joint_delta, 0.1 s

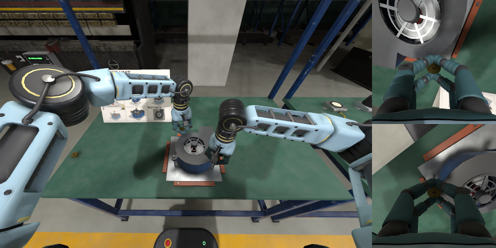R joints 86 45 -87 124 -92 92 -162, 375 -120 113, 0 0 -100, 50 87 0, 0, tips 20 -2 129, 19 6 131, -19 7 131, -19 -2 128. L joints 109 8 -119 72 -63 72 158, 525 19 113, 0 0 -100, -23 97 0, 0, tips 19 4 129, 19 -5 130, -19 -5 128, -19 1 128. Torso joints 699. Base. Head 0 46. Camera 135 -1 551, 69 0 -72, 0 -100 0

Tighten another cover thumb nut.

R494500506501496503835500t499528479i500459463m500459462r500536467 L480511532504464519189500t499479487i500534475m500526482r500473479 B500500500 E501500
